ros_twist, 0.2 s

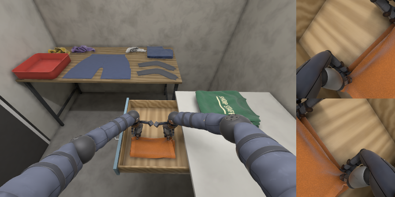R 548 -130 707, -44 -11 -89, 86 22 -45, 0, tips 15 40 124, 24 54 127, 4 53 125, -13 47 122, -27 49 109. L 557 67 707, -44 12 -89, -86 24 46, 1, tips 15 -36 125, 22 -51 126, 3 -53 126, -13 -47 122, -28 -49 109. Base. Head 0 45. Camera 131 0 1494, 71 0 -71, 0 -100 0

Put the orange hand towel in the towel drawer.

right_twist: {linear: {x: 0.007, y: 0.000, z: 0.002}, angular: {x: -0.03, y: -0.02, z: 0.04}}
right_gripper: {position: 0.000}
right_thumb: {thumb_x: 0.000, thumb_y: 0.000, thumb_z: 0.000}
right_index: {index_x: 0.000, index_y: 0.000, index_z: 0.000}
right_middle: {middle_x: 0.000, middle_y: 0.000, middle_z: 0.000}
right_ring: {ring_x: 0.000, ring_y: 0.000, ring_z: 0.000}
right_little: {little_x: 0.000, little_y: 0.000, little_z: 0.000}
left_twist: {linear: {x: 0.008, y: 0.002, z: 0.001}, angular: {x: 0.00, y: 0.00, z: 0.00}}
left_gripper: {position: 0.000}
left_thumb: {thumb_x: 0.000, thumb_y: 0.000, thumb_z: 0.000}
left_index: {index_x: 0.000, index_y: 0.000, index_z: 0.000}
left_middle: {middle_x: 0.000, middle_y: 0.000, middle_z: 0.000}
left_ring: {ring_x: 0.000, ring_y: 0.000, ring_z: 0.000}
left_little: {little_x: 0.000, little_y: 0.000, little_z: 0.000}
cmd_vel: {linear: {x: 0.000, y: 0.000}, angular: {z: 0.00}}
head: {pan: 0.00, tilt: 0.00}
